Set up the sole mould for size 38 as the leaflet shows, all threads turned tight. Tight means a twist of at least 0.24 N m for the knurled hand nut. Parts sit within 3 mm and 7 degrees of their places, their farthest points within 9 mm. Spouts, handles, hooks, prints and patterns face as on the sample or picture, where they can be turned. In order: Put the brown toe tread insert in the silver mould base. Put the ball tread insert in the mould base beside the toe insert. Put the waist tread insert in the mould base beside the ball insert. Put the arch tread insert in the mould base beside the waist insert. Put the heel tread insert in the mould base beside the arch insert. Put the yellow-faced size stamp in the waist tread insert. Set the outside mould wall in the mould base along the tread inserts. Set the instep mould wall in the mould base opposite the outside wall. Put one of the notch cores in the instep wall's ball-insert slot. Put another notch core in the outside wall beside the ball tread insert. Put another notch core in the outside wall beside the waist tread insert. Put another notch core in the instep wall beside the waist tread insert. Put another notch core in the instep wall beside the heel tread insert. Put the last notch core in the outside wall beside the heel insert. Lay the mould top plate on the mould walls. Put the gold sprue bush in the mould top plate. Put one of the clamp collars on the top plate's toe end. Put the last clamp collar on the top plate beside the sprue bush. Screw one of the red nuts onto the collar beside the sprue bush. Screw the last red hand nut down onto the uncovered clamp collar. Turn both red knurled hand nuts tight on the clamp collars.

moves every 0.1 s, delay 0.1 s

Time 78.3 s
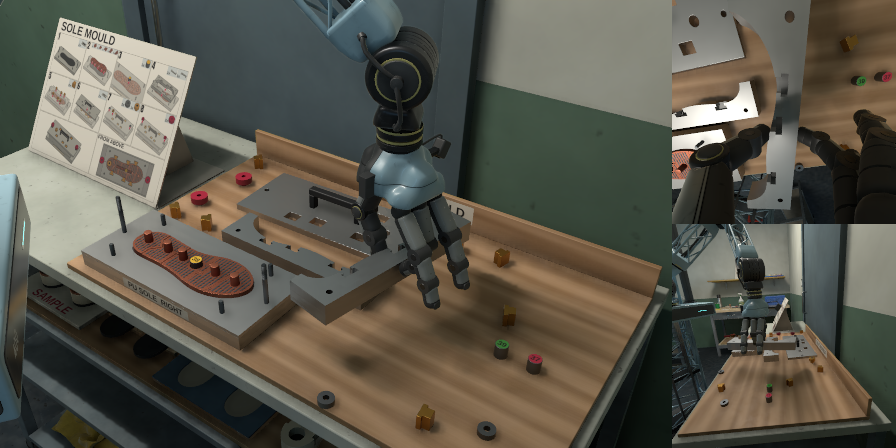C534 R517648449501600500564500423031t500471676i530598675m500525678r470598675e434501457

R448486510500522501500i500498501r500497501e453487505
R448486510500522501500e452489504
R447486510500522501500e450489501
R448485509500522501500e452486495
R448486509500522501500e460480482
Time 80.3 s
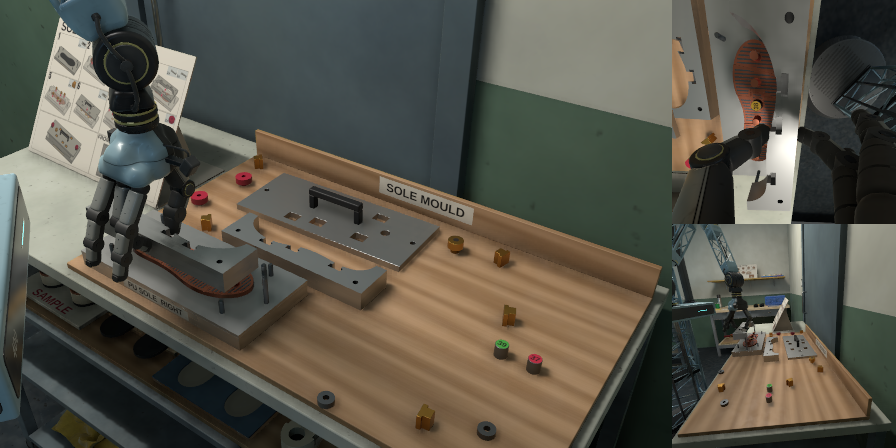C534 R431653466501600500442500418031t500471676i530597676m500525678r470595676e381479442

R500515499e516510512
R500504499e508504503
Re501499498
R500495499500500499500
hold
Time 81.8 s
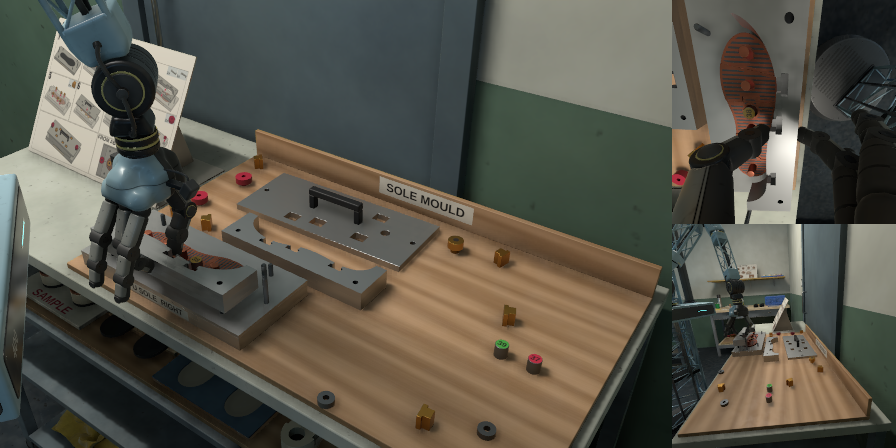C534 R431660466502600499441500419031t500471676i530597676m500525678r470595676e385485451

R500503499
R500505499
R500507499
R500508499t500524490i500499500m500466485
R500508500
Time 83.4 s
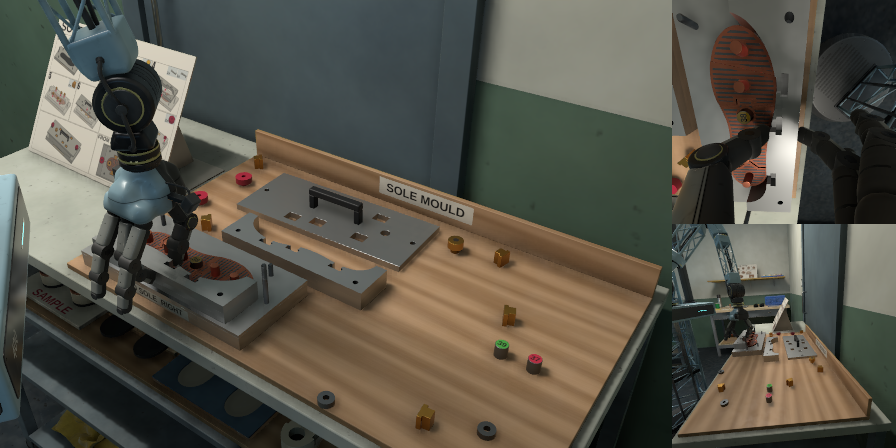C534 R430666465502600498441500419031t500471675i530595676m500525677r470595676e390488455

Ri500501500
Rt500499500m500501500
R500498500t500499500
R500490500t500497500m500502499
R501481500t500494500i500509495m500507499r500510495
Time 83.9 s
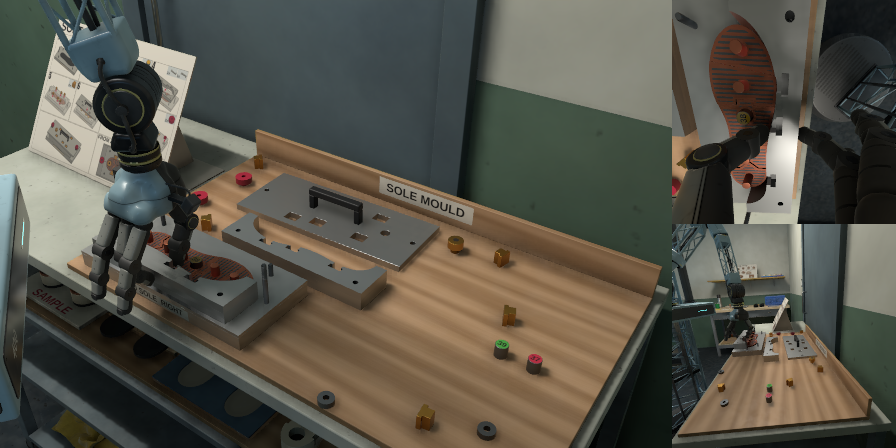C534 R430666466502600498441500419036t500469675i530596676m500528678r470595676e390488455

R506473500500497500500i500517490m500508500r500517491
R514470500500494500500t500497500i500520488m500505500r500517490
R530474501500487500500t500499501i500516489r500516489
R545480502500480500500i500512491r500514490
R555488503500476501500i500508493r500510492
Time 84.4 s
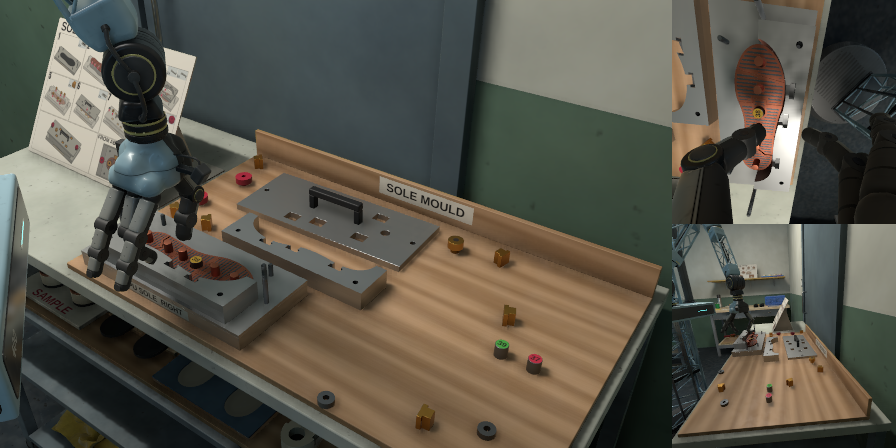C534 R436653466502600499449500414048t500463675i530616664m500535678r470613666e385482446

R556494503500475501500r500506495
R555498503500475500500i500503498
R555499503501475500500
R558499503501475500500
R561499503500474500500
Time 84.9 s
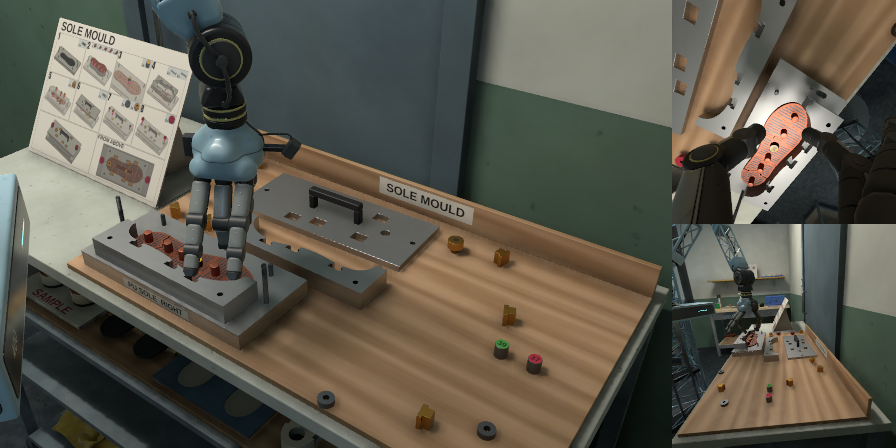C534 R462650467501600499486500401048t500463676i530624657m500535678r470624657e405483447

R562500504500472500500
R562500504501472500500
R561503502501473500500
R558507502500474500500
R551516503500478500500
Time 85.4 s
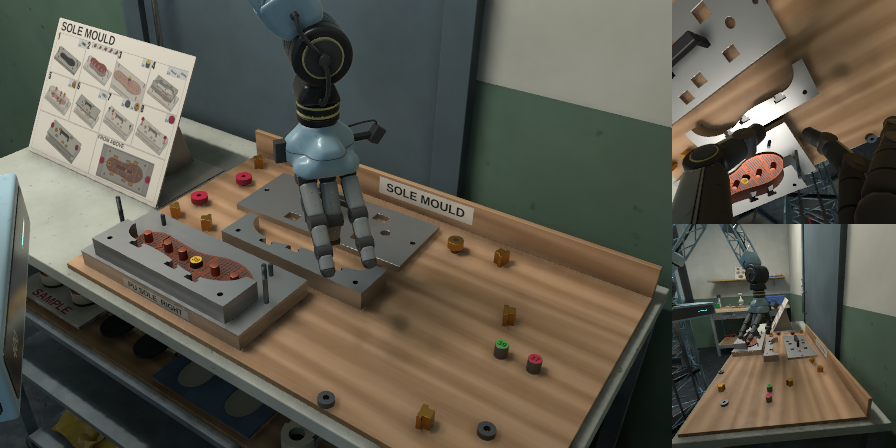C534 R496650469500600500539500408048t500463676i530624657m500535678r470624657e428489447

R541527503501482500500
R527531501501488499500
R513528500501494499500
R503518500
R500508501
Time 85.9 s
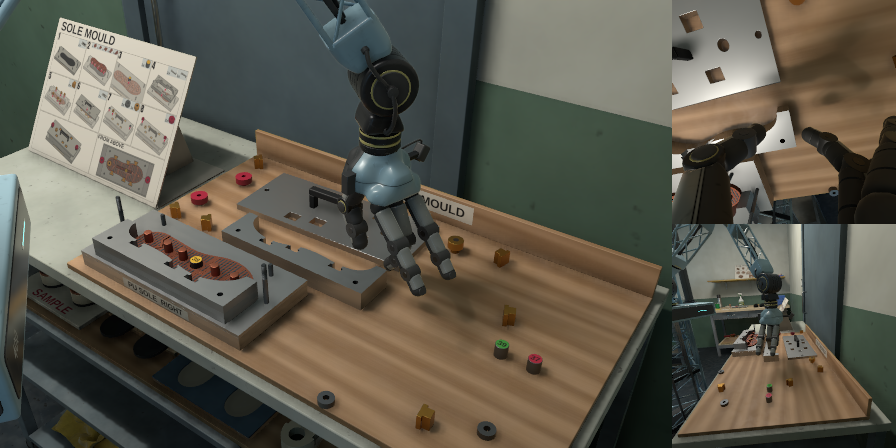C534 R514662470500600500563500423048t500463676i530624657m500535678r470624657e446501449

R500502500
hold
hold
R499506499t500504500m500498501
R499513499t500506500m500496501
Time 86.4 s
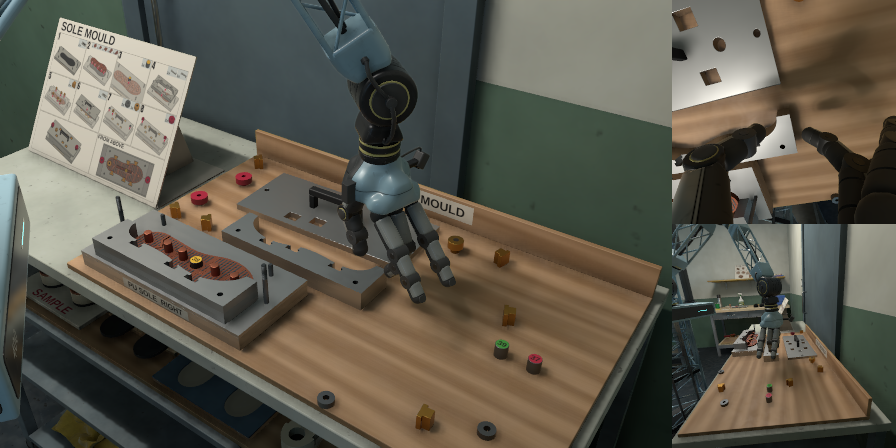C534 R515664470500600500563500422048t500463676i530624657m500535678r470624657e448502450

R500518499
R500518500t500505500m500495500
R499514500t500505500m500494500
R499509500t500505500m500494500
R501503500t500505500m500494500
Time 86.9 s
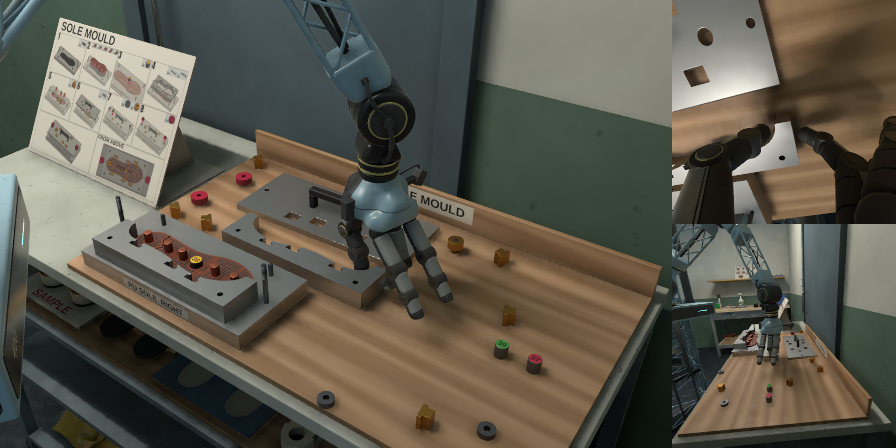C534 R514672470500600500563500422037t500470676i530624657m500530678r470624657e451507451

Rt500505500m500494500
Rt500505500m500494500
Rt500501500m500494500
Rt500505498m500492497
Rt500514495i500496503m500479491r500495504
Rt500522491i500493506m500468484r500493506
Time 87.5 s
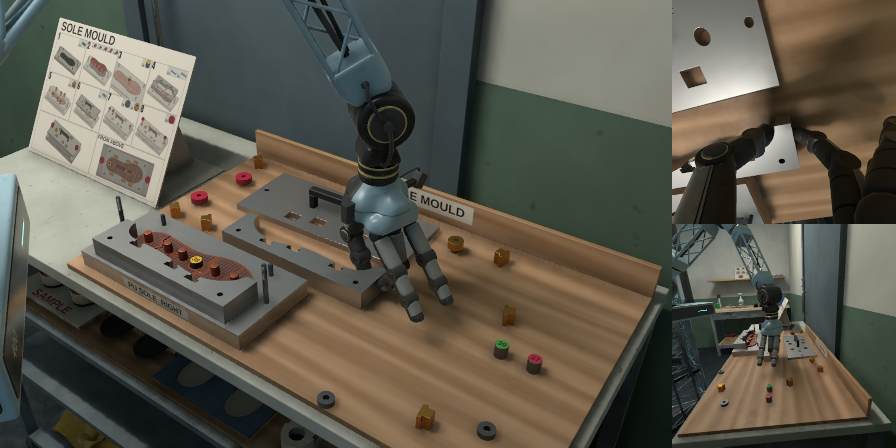C534 R514673470500600500563500422024t500475676i530624657m500522679r470624657e452508452

Rt500524490i500493506m500466483r500492506
Rt500524490i500492506m500465483r500492506
Ri500492506r500492506
R501499500i500492506r500492505
R507499499500499500500i500492505r500492505
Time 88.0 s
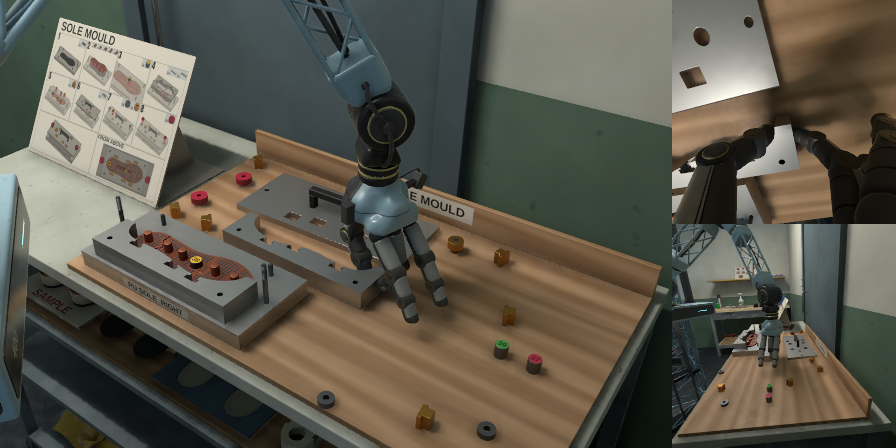C534 R514673470500600500563500422020t500477675i530615665m500520678r470615665e452508452

R515499498500498500500i500492505r500492505
R523499497500498500500r500492505
R526499496500498500500i500494503r500492505
R526499496500498500500
R527498496500497499500
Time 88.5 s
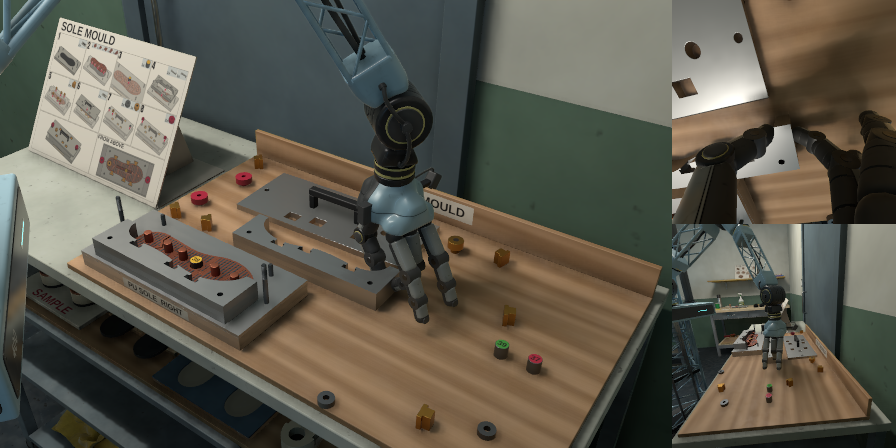C534 R520673469500600500565500424019t500477676i530604672m500519678r470602673e455510451

R527498496i500496502
R526498497500498499500
R524498497500498500500i500496502
R521498496500498500500
R514498497
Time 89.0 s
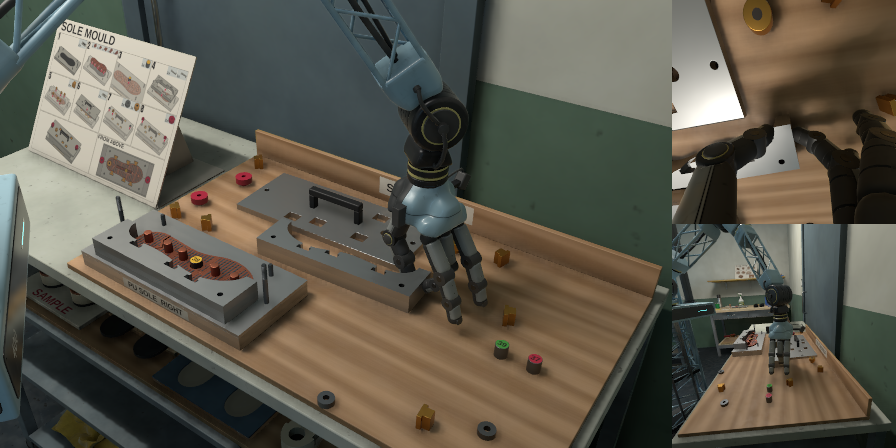C534 R533673468500600500568500427019t500477676i530597675m500519678r470598675e462515450

hold
hold
hold
R500499499t500518493i500499500m500473488
Rt500506498m500490497
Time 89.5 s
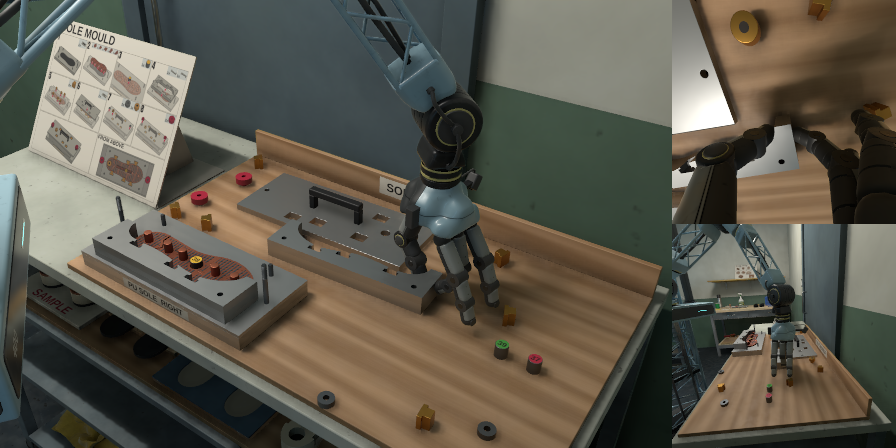C534 R537673467500600500568500427019t500477676i530596676m500520678r470598675e463516449

R500499500t500499500i500501500m500499500
Ri500501500m500501500
hold
R499497500t500500499m500500499
R500490499t500497499m500502499
R499482500500501500500t500493500i500509495m500507499r500509495
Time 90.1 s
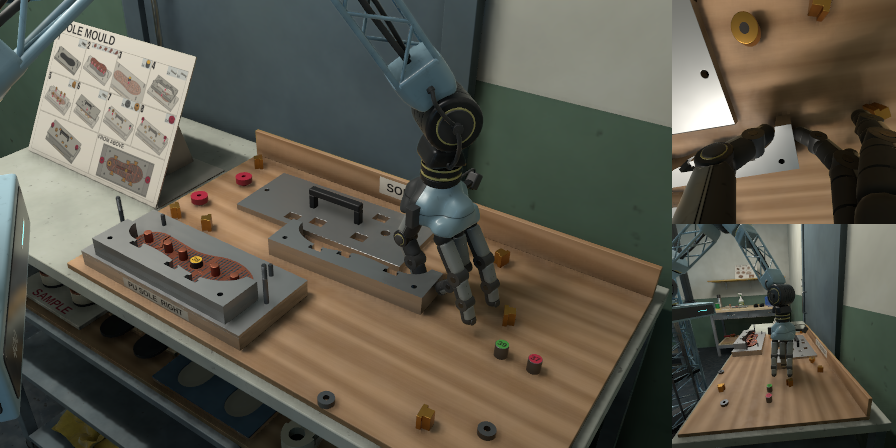C534 R537673468500600500569500427024t500475676i530596676m500523679r470598675e463516449

R492477502500509501500t500488500i500516491m500511500r500515491
R484476505499518501500t500488500i500516490m500511500r500515490
R476481508498527502500t500489500i500515489m500511500r500513490
R471489510498533503500t500489500i500513490m500510500r500513490
R469495510499537504500t500493500i500510492r500510492
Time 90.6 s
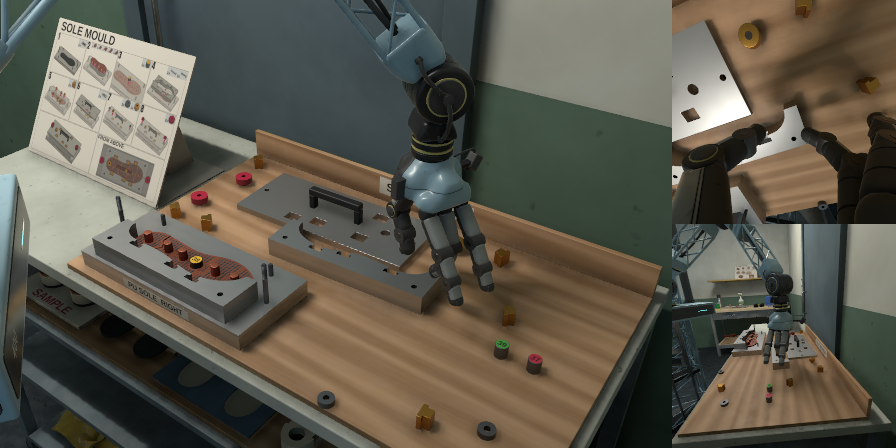C534 R533663469499600499555500417047t500463676i530612667m500534678r470612667e454509451

R468497510499537505500i500506495r500506495e476500518
R468499509499537505500i500503497m500502500
R468500509500536505500
R470502509500536504500
R471503508501533504500
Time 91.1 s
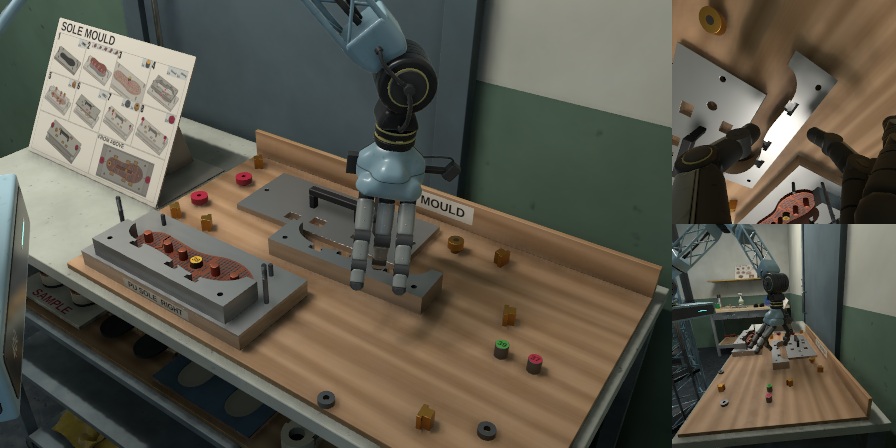C534 R515661474491600502486500401063t500455676i530624657m500542678r470624657e442508459

R477507507501526503500
R484509504501518502500
R493507501500509501500
R497503501500503501500
hold
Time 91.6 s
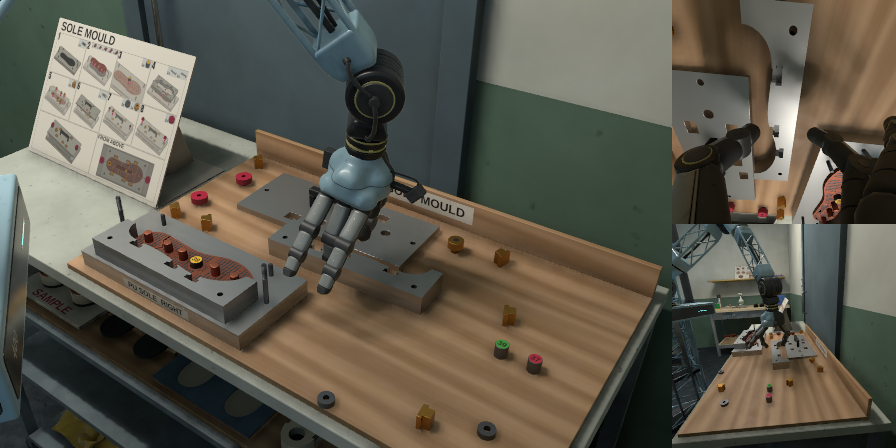C534 R504664477489599507448500415064t500455676i530624657m500542678r470624657e437507461

hold
R501506500500500500500t500502500m500498500
R501513501500501500500t500505500m500495500
R501518501
R501517500t500505500m500495500
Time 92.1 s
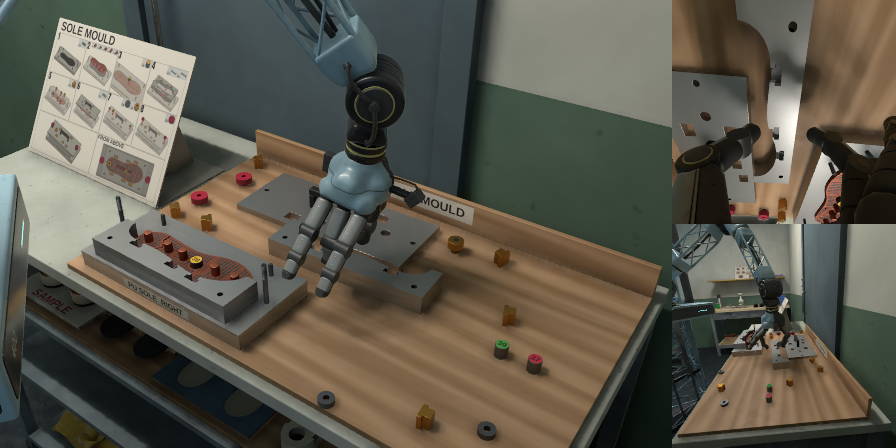C534 R504667478488599507447500415060t500457676i530624657m500541678r470624657e439509462

R501513499t500505500m500495500
R500509500t500505500m500495500
R500504500t500505500m500495500
Rt500505500m500495500
Rt500505500m500495500
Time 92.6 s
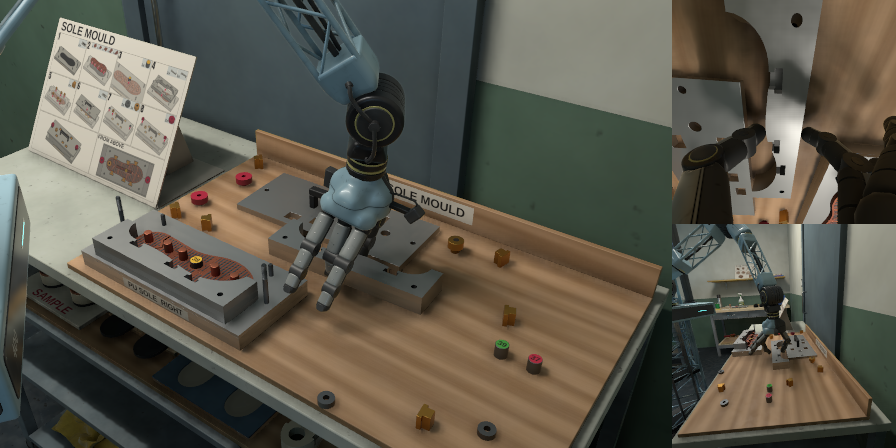C534 R505673478488599507447500416046t500464676i530624657m500533678r470624657e442513464

Rt500500501m500495500
Rt500504499m500495499
Rt500513496i500497503m500481494r500495504
Rt500522493i500494505m500469488r500493506
Rt500525491i500492506m500466485r500492506
Rt500525491i500492506m500465485r500492506
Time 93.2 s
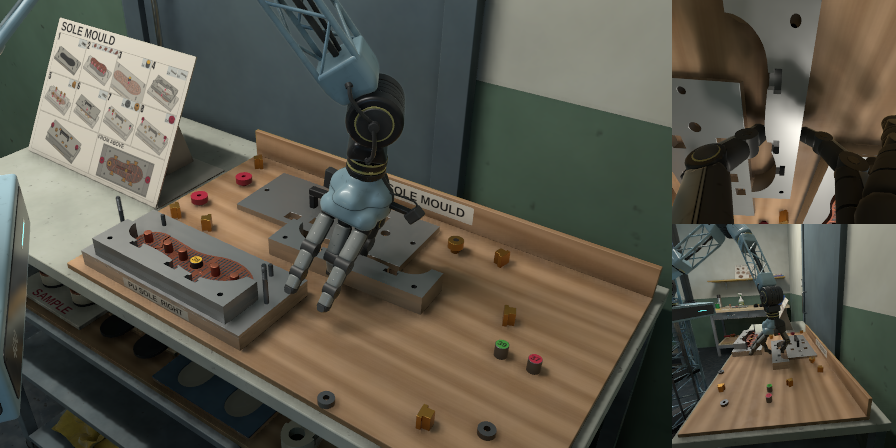C534 R505673478488599507446500416038t500467676i530622659m500528678r470620660e442513464

Ri500492506r500492506
R500498500i500492505r500492505
R500490500i500492505r500492505
R498481500500498499500i500492505r500492505
R493473501501489499500i500493504r500492505
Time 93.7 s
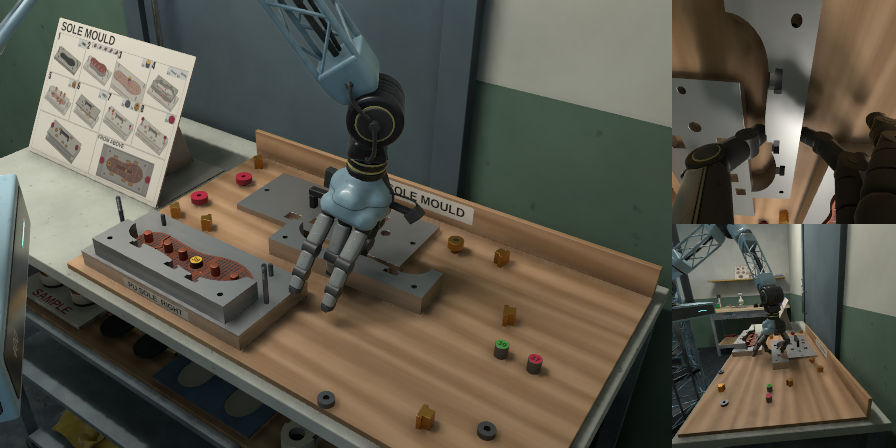C534 R505673478488599507446500416037t500467675i530609668m500528678r470608669e441513464

R486466502501479500500i500493504r500492505
R483470503500472500500i500493504r500493504e483481492
R481476504500470500500
R479482504500470500500i500494503r500498501
R481483504500470500500
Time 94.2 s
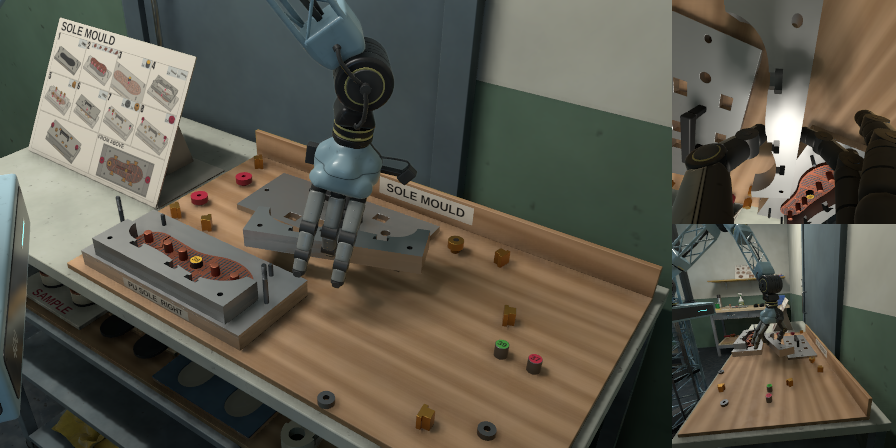C534 R498660479487599503480500402037t500468675i530599674m500528678r470598676e434503459

R481484503500470501500
R480485504500470501500
R480486504500470500500
R480485503500470500500
R479485504500471500500
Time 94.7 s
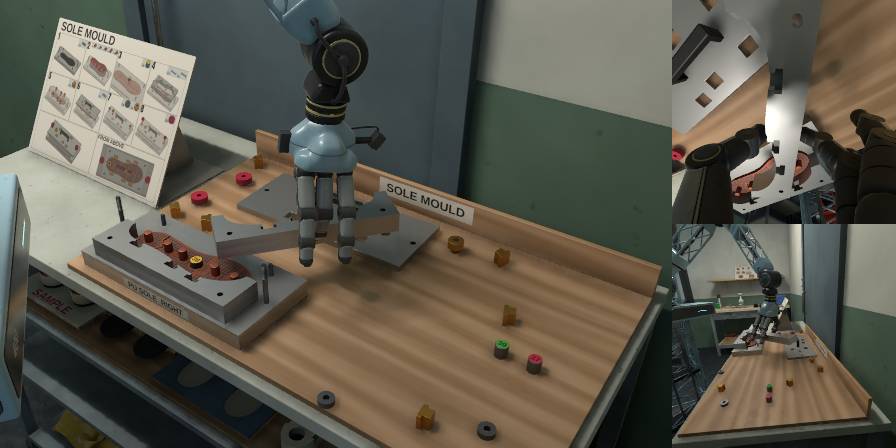C534 R489655481487599496528500404037t500468675i530595676m500528678r470597676e428496455

R480486504500471500500
R480486504500470501500
R480486503500470501500
R480486504500470500500
R479486504500470500500
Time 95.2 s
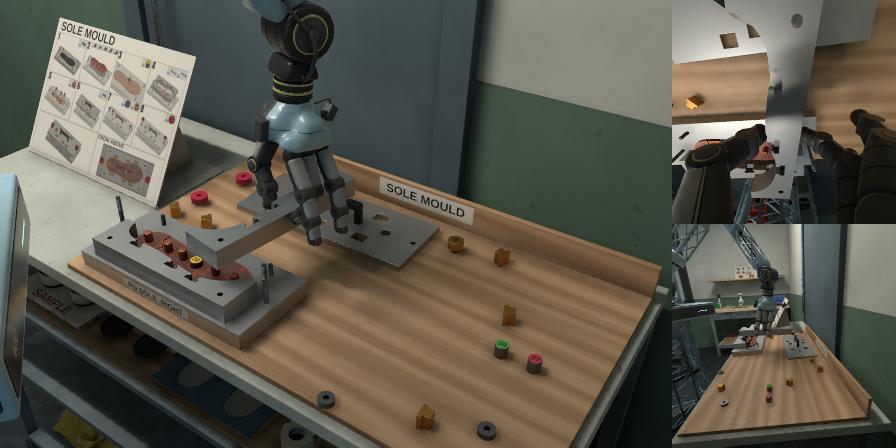C534 R477649483491599489577500436037t500468675i530595676m500528678r470597676e421490451

R479486503500470500500
R480486503500471501500
R480486503500471501500
R479487503500471501500
R479488503500470500500
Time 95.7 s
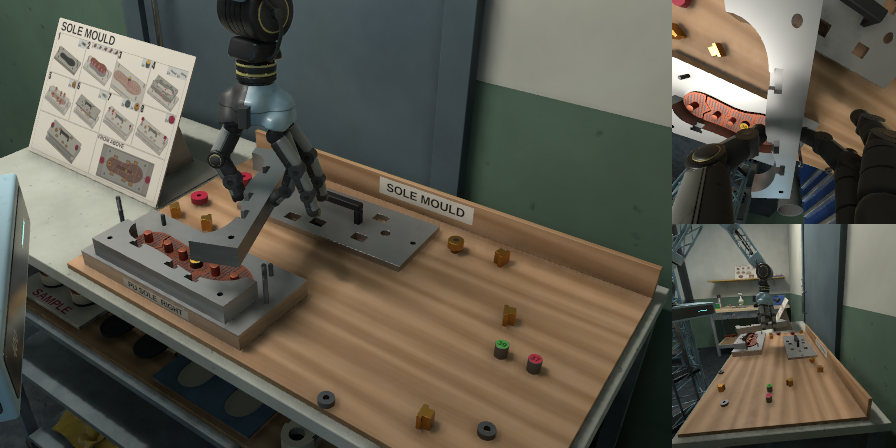C534 R467643485498599486599500484037t500468675i530595676m500528678r470597676e415484445

R480489503500470500500
R479491503500470500500
R480493503500471500500
R479497503500471501500
R480502503500471501500
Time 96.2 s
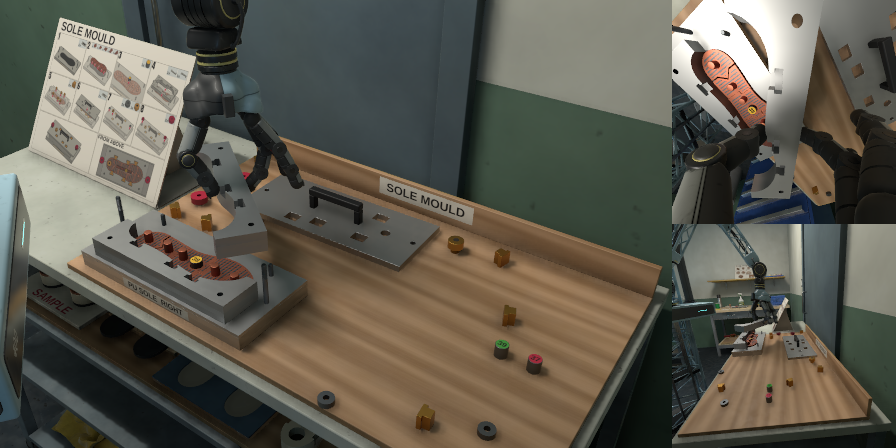C534 R457640486506599487593500537037t500468675i530595676m500528678r470597676e410479439

R480510502500471501500
R481518503500472500500
R485526502500478500500
R490531501500486500500
R495528500500493501500
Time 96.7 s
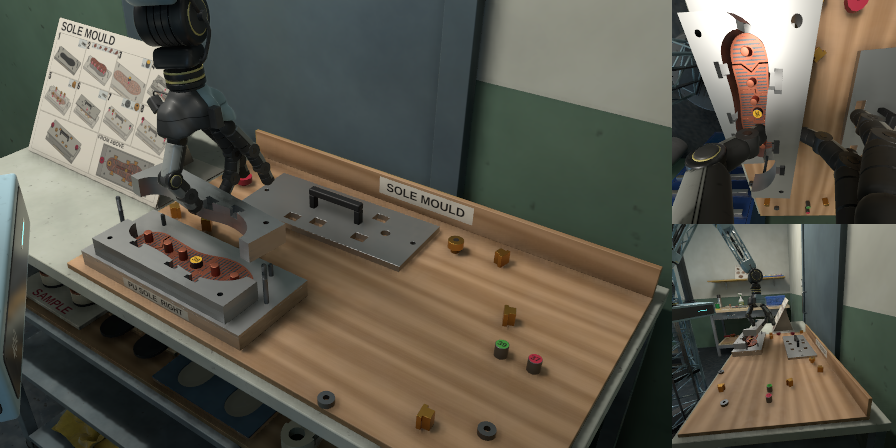C534 R448647488511599490567500575037t500468675i530595676m500528678r470597676e409481442

R498521499500497501500
R500509499501499500500
hold
R499496499
hold
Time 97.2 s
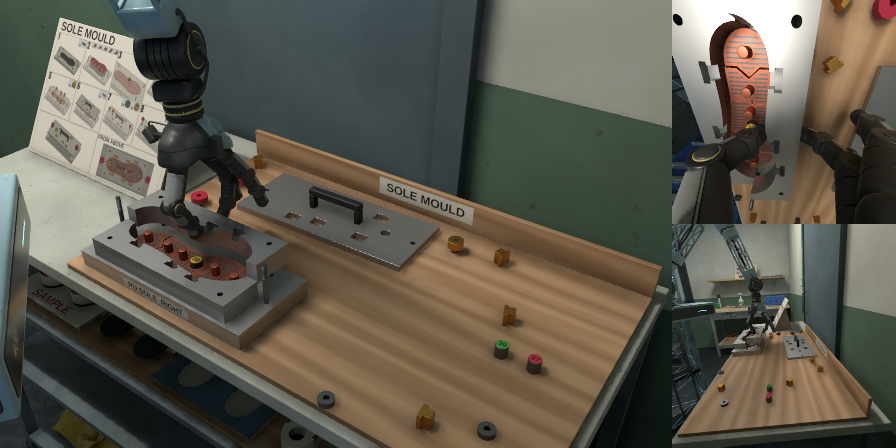C534 R446659488511599492558500581037t500468675i530595676m500528678r470597676e412486450

hold
hold
R499497499501499499500
R499498499
R499499499
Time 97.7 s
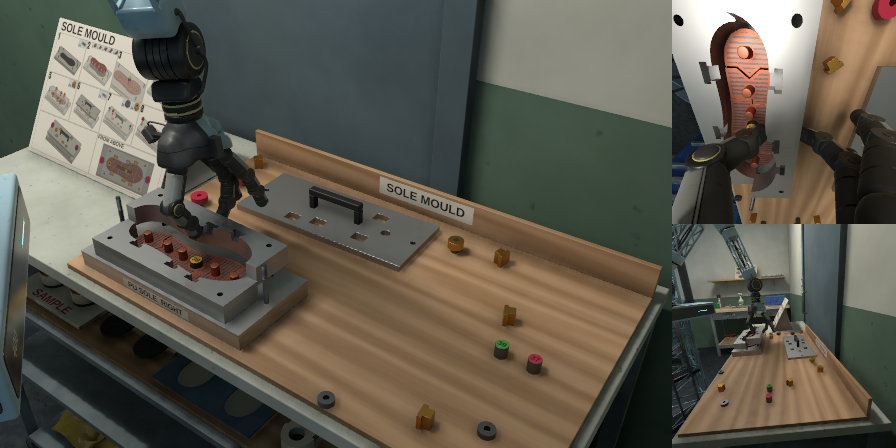C534 R446659488512599493558499581037t500468675i530595676m500528678r470597676e411486450

R500499500
R500499500
R499499500
R499500499
R500503499
